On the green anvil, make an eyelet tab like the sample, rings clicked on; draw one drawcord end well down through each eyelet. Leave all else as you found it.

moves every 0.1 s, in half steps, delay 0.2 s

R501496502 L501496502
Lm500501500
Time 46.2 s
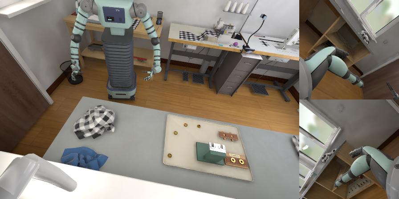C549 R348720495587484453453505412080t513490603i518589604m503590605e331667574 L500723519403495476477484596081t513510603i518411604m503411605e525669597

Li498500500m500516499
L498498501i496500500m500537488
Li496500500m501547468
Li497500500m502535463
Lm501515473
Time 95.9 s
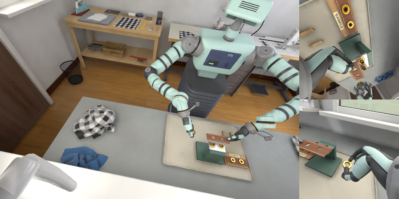C549 R573668334557581489481500402011t513522591i514554592m505538552e510640424 L618665324404507474494400494000t513465603i514456605m505462553e716609371

L496500478501500502500
L498500482
L498500488
L500500494
L501498497
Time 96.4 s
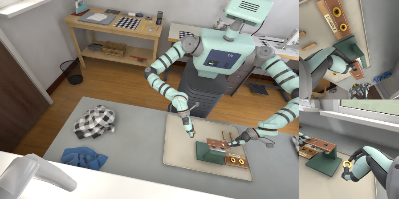C549 R573668335558581489482500402011t513522591i514554592m505538552e510640424 L616666318403506475496400493000t513465603i514456605m505462553e713615371

L500496500
hold
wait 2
L501500502
L503504501
L503504501
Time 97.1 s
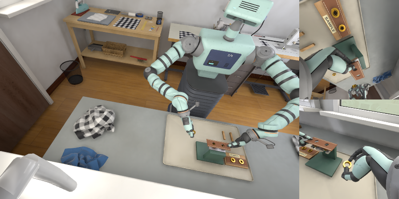C549 R573668335558581489482500402011t513522591i514554592m505538552e510640424 L616666317403506475496400493000t513465603i514456605m505462553e712616370

L501504502
L501506502
L501508502
hold
hold
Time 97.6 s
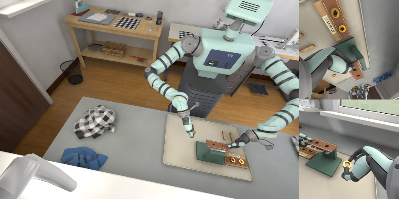C549 R573668335558581489482500402011t513522591i514554592m505538552e510640424 L617668316403506475496400493000t513465603i514456605m505462553e712617371

hold
hold
L501498504
L501500502t504482492i504518491
Rt501507497 L501500502t501494498i501506498
Lt500501500i500499500
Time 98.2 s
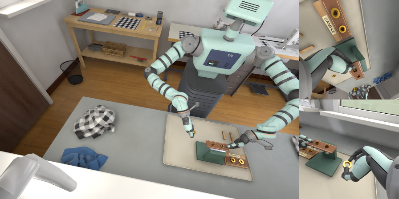C549 R573668335558581489482500402011t513522591i514554592m505538552e510640424 L617669316403506475496400493000t513465604i514456605m505462553e711618371

Lt500501500i500499500
Lt500501500i500498500
R501496502 Lt500502500i500498500
Lt500506500i499494500m500500501
Lt500509500i499490500m500500502
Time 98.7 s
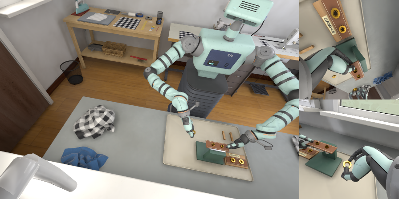C549 R573668335558581489482500402011t514522591i515554592m505538552e510640424 L617670316403506475496400493000t513468604i514453605m505462553e711618371

Lt500507500m500501506
Li499493500m500501504
L503496503i499498500m500501506
L517496506i500501500
L531496510m500500504
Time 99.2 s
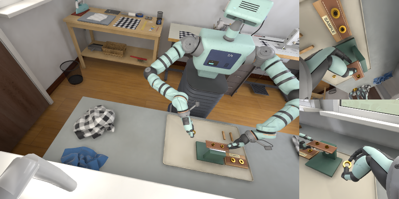C549 R573668334558581489482500402011t514522591i515554592m505538552e510640424 L617670316403506475496400493010t512476604i513443605m505463558e711618371

L535494513499502496500
L535490513495502493500
R503496501500502500500 L531486510487506488500
R506496498500506500500 L526482507480510480500
R512496493498510501500 L524480508476512475500
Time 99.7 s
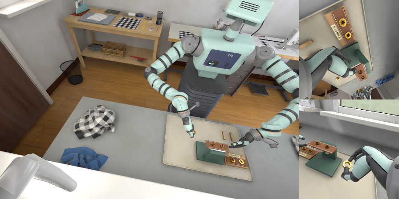C549 R573668334558581489481500402011t514522591i515554592m505538552e510640424 L625669319403509476492400496010t512476604i513444605m505464562e717616373

R517496489498514501500 L526478507476512475500t500504500i500496500
R527494486500518500500 L527476509478510474500t500508500i500493500
R532492482500522500500 L526476514478510474500
R534492477500526500500 L530476517476510475500
R538494475500528500500 L530476519476512475500
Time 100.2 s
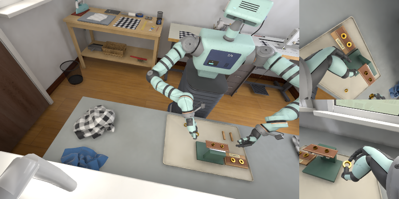C549 R578667331556581482469500405011t514522591i515554592m505538552e515643421 L632664320405527482470407520017t512481604i513439605m505464562e721604374

R538492477498528501500 L525478521478512474500
R535492481498528501500e552512468 L518484519478512476500e512496508
R530494483500524500500 L515484518478512476500e523540515
R526494484500518500500 L517482517478510474500e528566519
R520496490501514502500 L521482518476510475500e524560519
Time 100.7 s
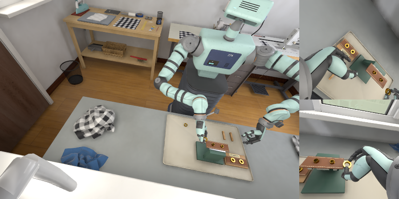C549 R587666324549581468446500416011t514522591i515554592m505538552e528649412 L639660325412545484453423543021t512484604i513437605m505464562e726596377

R513494495499510503500 L520482520476510477500e517542517
R506496498 L518482521476510477500e514528514
R502496499500502500500 L517482523476510475500e513518512
L517482523476512475500e510510511
L519480523476512475500e510502511
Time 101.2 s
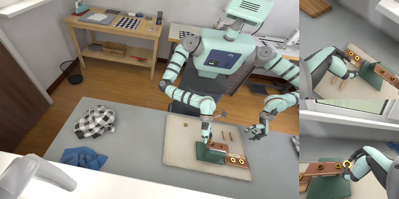C549 R591666321545581464438499422011t514522591i515554592m505538552e535650408 L645656330423560480443448563021t512484604i513437605m505464562e732609382

L520482525476510475500
L520484525476510475500
L519484523478510476500
L519484523478510476500e512502510
L516484520482510479500e509518512
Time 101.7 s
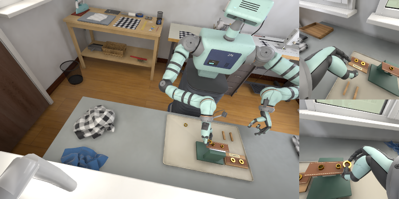C549 R591666321545581464438500422011t514522591i515554592m505538552e536650408 L652652335436572472441478578021t512484604i513437605m505464562e736609385

L513488517486508484500e509520512
L507492512490504491500e503520508
L503494508494502496500e502518506
L500496504497500497500e498514501
L499496503e498514501
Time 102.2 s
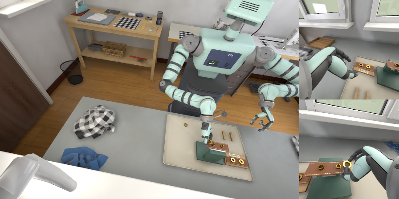C549 R591666321545581464438500422011t514522591i515554592m505538552e536650408 L656650339445576466445498583021t512484604i513437605m505464562e739612388

L499498503499500498500e498516501
L501496504e501514502
Le501510502
hold
hold
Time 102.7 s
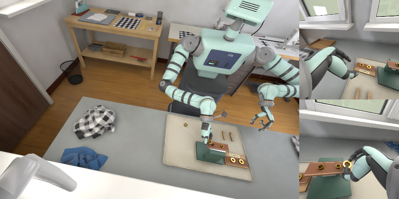C549 R591666321545581464438500422011t514522591i515554592m505538552e536650408 L656650339447577465445500584021t512484604i513437605m505464562e739615389

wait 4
R499498503
hold
hold
hold
R499496503 Lt500501501i500498501
Lt500507501i499492501
Lt500515501i499483500
Lt500522499i500479498
Lt501520498i501482498
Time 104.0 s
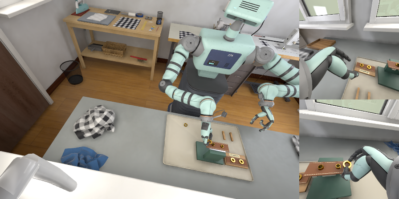C549 R591666321545581464438500422011t514522591i515554592m505538552e536650408 L656650339447577465445500583028t512488605i512432606m505464562e739616389

hold
hold
hold
hold
R516498496
R531500491
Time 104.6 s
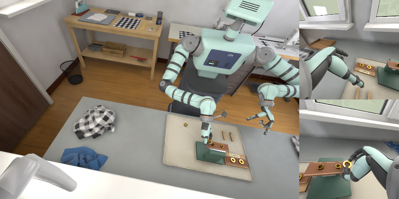C549 R591666321545581464438500422011t514522591i515554592m505538552e536650408 L656650339447577465445500583061t513511603i513411604m505464562e739616389

R529502491
R519504495
R508504499
R501504502
R499506503
